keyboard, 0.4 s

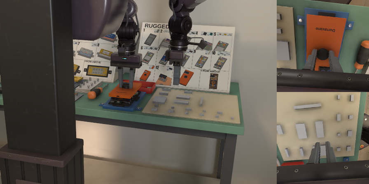R 150 338 1161, 0 100 0, -25 0 -97, 13. L -38 365 1189, 0 100 0, -97 0 24, 28. Base. Camera 1283, 1 31 95, 100 -2 0

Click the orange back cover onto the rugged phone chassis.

R> a2 w1 L> a1 x28
